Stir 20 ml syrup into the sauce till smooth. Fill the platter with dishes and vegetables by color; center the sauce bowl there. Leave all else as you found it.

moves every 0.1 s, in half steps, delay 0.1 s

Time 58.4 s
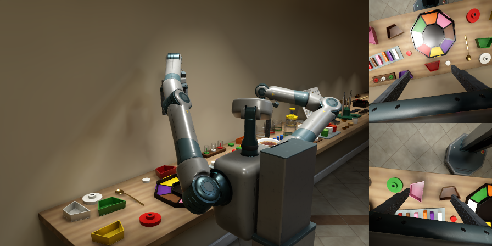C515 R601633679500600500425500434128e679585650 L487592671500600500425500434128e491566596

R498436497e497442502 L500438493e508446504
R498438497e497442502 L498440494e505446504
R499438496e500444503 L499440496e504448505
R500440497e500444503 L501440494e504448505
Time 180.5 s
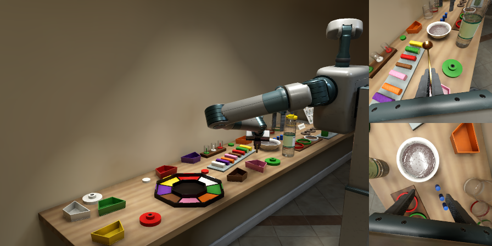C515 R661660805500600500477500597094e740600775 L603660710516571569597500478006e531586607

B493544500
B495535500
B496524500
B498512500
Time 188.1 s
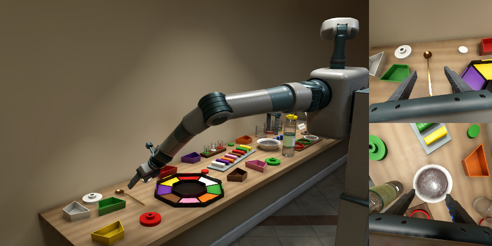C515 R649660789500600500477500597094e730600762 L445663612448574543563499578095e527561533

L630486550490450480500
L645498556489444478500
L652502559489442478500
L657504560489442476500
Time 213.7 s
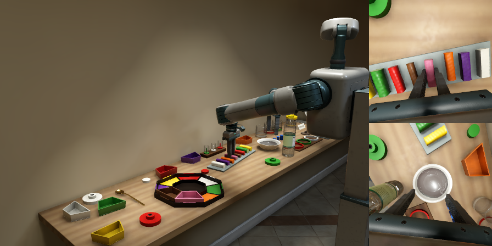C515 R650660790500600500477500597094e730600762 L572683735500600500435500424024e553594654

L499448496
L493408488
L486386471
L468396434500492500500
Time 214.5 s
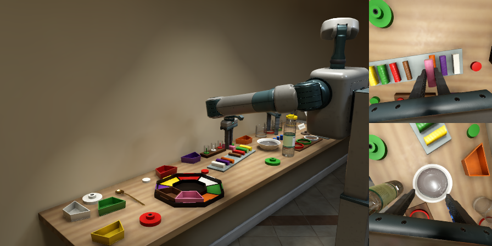C515 R650660790500600500477500597094e730600762 L563662718500600501442500419024e533581634

L426498348497478500500e434496362
L426500348497478500500e442494356
L426500348497478500500e452496353
L426500348499478498500e461492352
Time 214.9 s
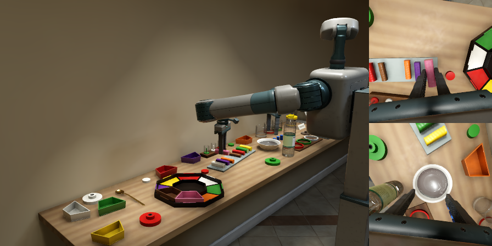C515 R650660790500600500477500597094e730600761 L550662693500600500453500412024e522580610

L426500348499478498500e470488350
L427500350499478498500
L427500350499478498500
L426498351498478501500
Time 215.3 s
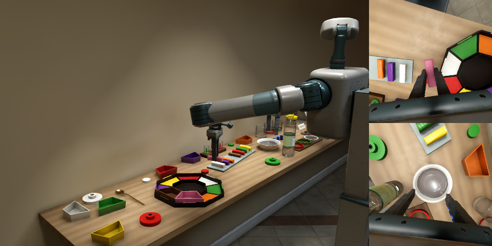C515 R650660790500600500477500597094e730600761 L537662668501600500464500407024e518578583

L426498351498478501500
L427498352498478501500e515476356
L427498352500480500500e523472360
L428498351500480500500e530472367
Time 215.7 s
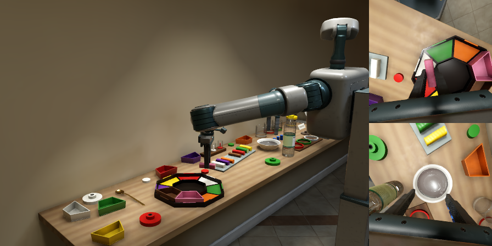C515 R650660790500600500477500597094e730600761 L525662643500600500477500403024e520574558

L427498352500478500500e537474372
L428498351498478501500e542472379
L429502356498478501500e542474393
L435518366498480501500
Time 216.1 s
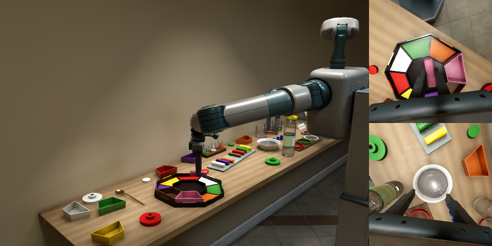C515 R649660789500600500477500597094e730600761 L512662619500600500489500401024e527569536

L445538386498484501500
L464552422498490501500
L482554459500494500500
L495538486
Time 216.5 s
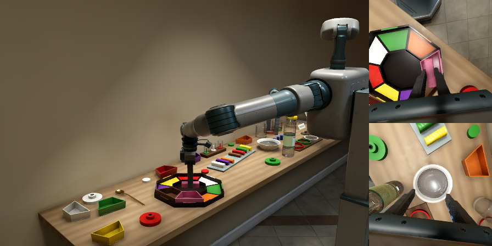C515 R650659789500600500477500597094e730600762 L504667602500600500497500400024e531568528

L502520499
hold
hold
hold
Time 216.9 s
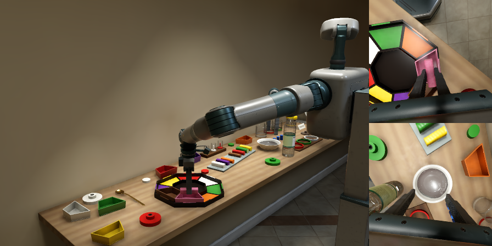C515 R649660790500600500477500597094e730600762 L503673600501600500498500400024e531570528

hold
hold
hold
L504496502
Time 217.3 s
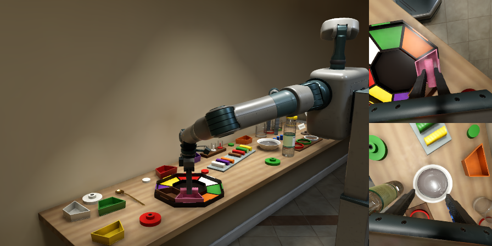C515 R649660789500600500477500597094e730600762 L503673600501600500498500400024e531570528

hold
hold
hold
hold
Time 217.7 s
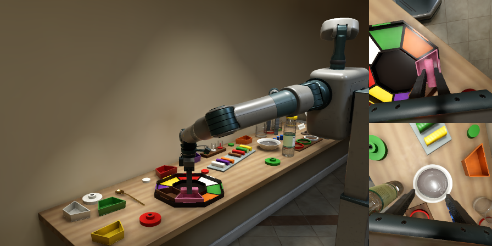C515 R649660789500600500477500597094e730600762 L503672601500600500498500400024e531570528

L500512500
L500526500
L502540499
L502546499
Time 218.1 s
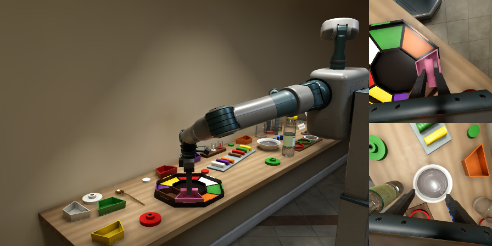C515 R649660789500600500477500597094e730600762 L503675601501600500498500400024e530571529

L502544499
L502538499
L503524498
hold
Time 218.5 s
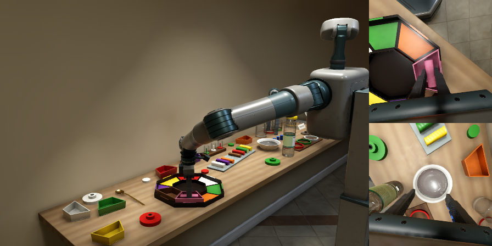C515 R649660789500600500477500597094e730600762 L503683601501600500498500400024e529574531

hold
hold
R502484499 L503498500500500500510
R502468499 L503494500500500500504
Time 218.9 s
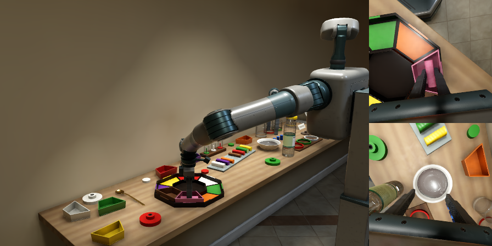C515 R649660789500600500477500597094e730600762 L503684601501600500498500400024e529574531

R502444499 L500476500
R503432498 L500452497
R503436498 L502418499
R502448499 L503396500
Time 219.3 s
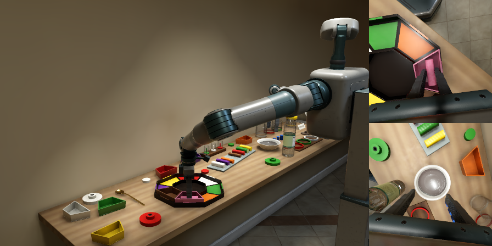C515 R649651789500600500477500597094e730596763 L503679601500600500498500400028e530572529

R502470499e493482508 L503400500
L502420499
L503452500
L502476499
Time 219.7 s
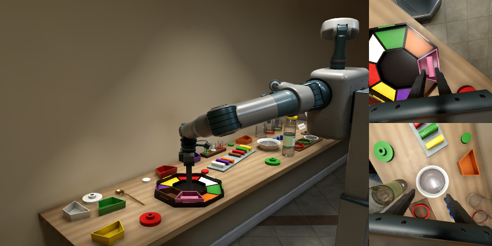C515 R649646789500600500477500597094e729594764 L503664601500600500498500400028e532567526

hold
hold
hold
B501502500
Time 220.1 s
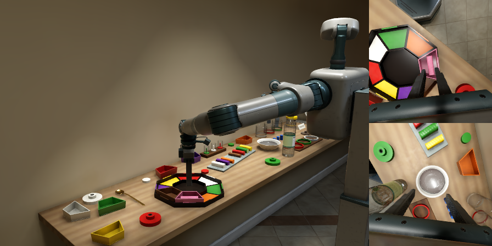C515 R649646789500600500477500597094e729594764 L503662601501600500498500400028e532567525

B502508500
B504517500
B506526500
B509534500
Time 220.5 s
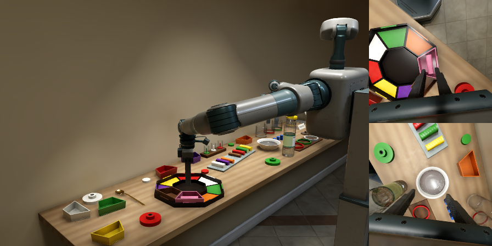C515 R646646788500600500477500597094e724594761 L500662599500600500498500400028e526567522

B511542500
B512549500
B514554500
B515559500
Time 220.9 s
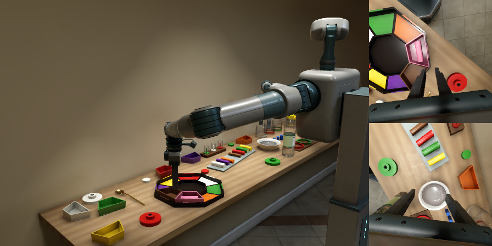C515 R628646778500600500477500597094e705594750 L482662589501600500498500400028e508567512

B516563500
B516566500
B517568500
B518569500
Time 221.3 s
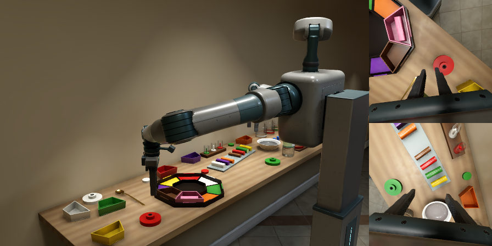C515 R604646763500600500477500597094e681594736 L457662575501600500498500400028e483567497

B518568500
B517566501
B515564500
B515560500
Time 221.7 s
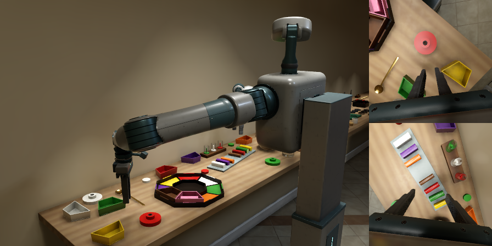C515 R577646748500600500477500597094e655594721 L431662560501600500498500400028e458567483

B514554500
B512548500
B510541500
B509534500
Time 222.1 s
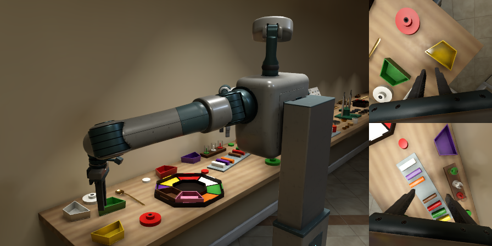C515 R557646736501600500477500597094e636594710 L411663548501600500498500400028e439567472

B507526500
B504517500
B502508500
hold
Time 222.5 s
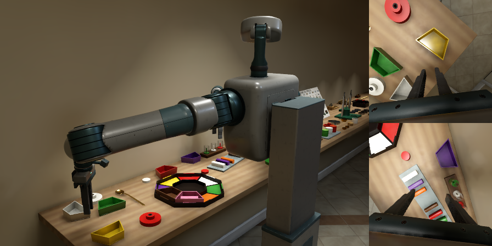C515 R548646731501600500477500597094e629594706 L402663543501600500498500400028e431567467

hold
hold
hold
hold
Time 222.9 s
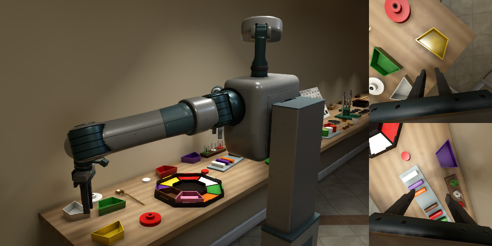C515 R549646732500600500477500597094e629594706 L402662543500600500498500400028e431567468

hold
L502498499
hold
hold
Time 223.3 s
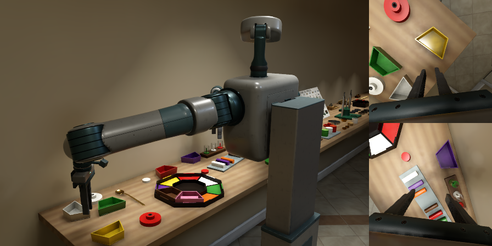C515 R548646732500600500477500597094e628594706 L402662543501600500498500400028e431567468

L505498514500522500540
L508500531500548500540
L510502553500578500540
L513504568500600500536
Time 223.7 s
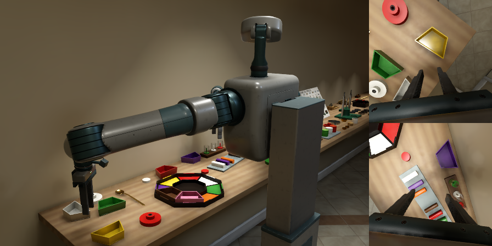C515 R549646732500600500477500597094e629594706 L403662546501600500483500402068e430568471

L515504576500614500500
L517504580500620500500e469516568
L516504581501622502500e470512570
L516504581503622500500
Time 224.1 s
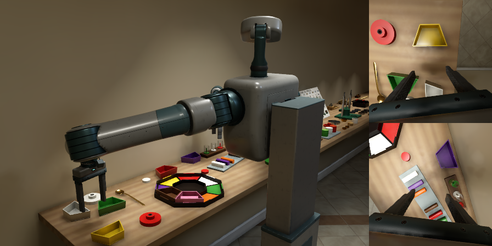C515 R549646732500600500477500597094e629594706 L405664559501600499426500432094e425571481

L516504581502622499500
L517504580500620500500
L516504581500620500500
L514504579501620502500e480510577
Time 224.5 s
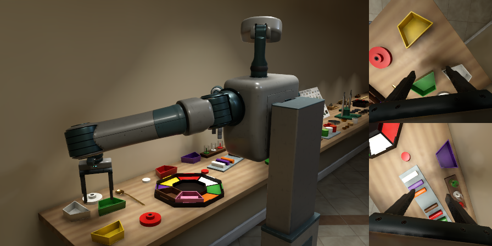C515 R549646732500600500477500597094e629594706 L407665572501600499400501497094e421574494

L514504579503620500500e482504579
L515504576503616500500
L514502565500600500500
L512502549500578500500
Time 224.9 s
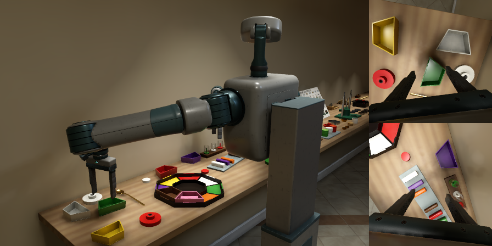C515 R549646732500600500477500597094e629594706 L409666586501600500421501561094e418574506

L507500530500548500500
hold
hold
hold
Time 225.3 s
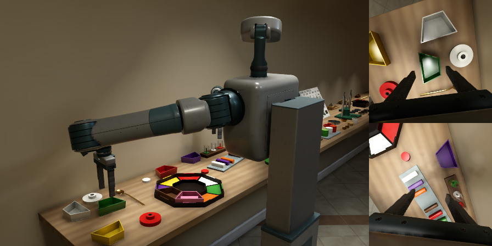C515 R549646732500600500477500597094e629594706 L410666591501600499441501580094e417575510

hold
hold
hold
hold
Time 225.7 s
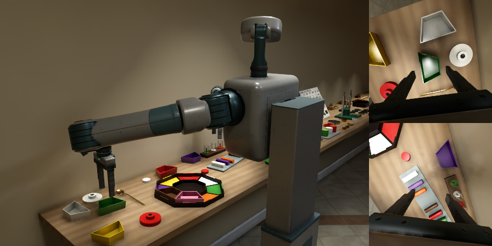C515 R549646732500600500477500597094e629594706 L410666591501600499441501580094e417575510

L502498496
hold
hold
hold
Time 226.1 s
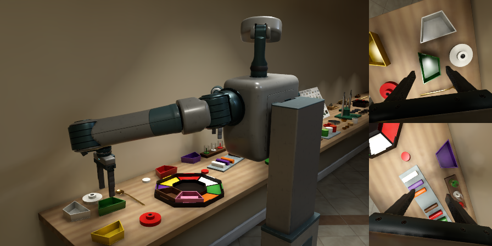C515 R549646732500600500477500597094e629594706 L410666591501600499441501580094e417575509

L503516500
L506536501
L507560502
L508574501500502500500
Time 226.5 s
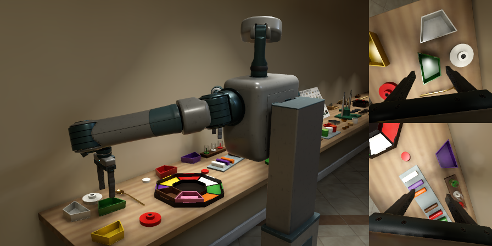C515 R549646732500600500477500597094e629594706 L411669591501600499440501580094e418577510

L507570502
L506556501
L503532500
L502514499501500502500
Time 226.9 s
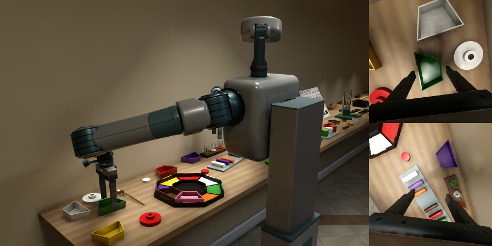C515 R549646732500600500477500597094e629594706 L412681592501600499441501581094e418583513

hold
L502498499501500502479
L502498499
hold
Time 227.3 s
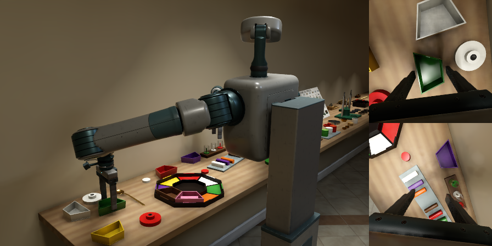C515 R549646732500600500477500597094e629594706 L412682592500600500441501581092e419583513

hold
hold
L502498499500500500496
hold
